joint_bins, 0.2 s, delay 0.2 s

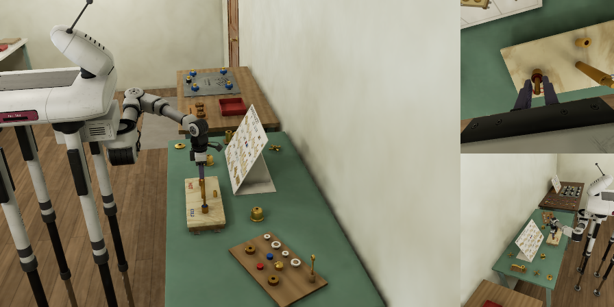R joints -90 102 91 138 82 81 133, 541 112 101, -1 0 -100, -1 -100 0, 22. Torso joints 673. Base. Camera 474 -1448 1027, 11 88 -47, 99 -14 -3

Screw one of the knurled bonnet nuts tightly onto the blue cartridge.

131 137 108 126 109 135 120 120 128 128 128 128
